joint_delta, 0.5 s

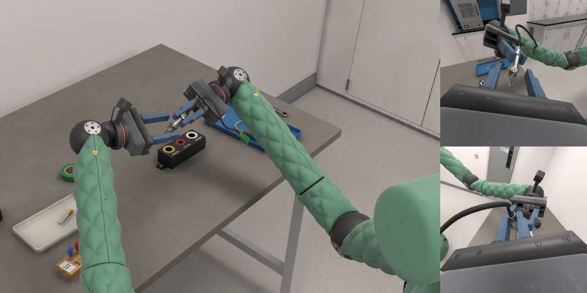R joints 36 34 4 82 -61 96 -90, 823 -438 1109, 8 100 -5, 85 -4 52, 15. L joints 62 -13 -41 52 -73 75 -88, 842 -415 1091, -41 -90 -15, -85 43 -30, 50. Torso joints 682. Camera 43 617 2000, 43 -68 -59, -83 -56 5

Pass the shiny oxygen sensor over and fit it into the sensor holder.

R500513498486486485518485 L508542514511521534501500
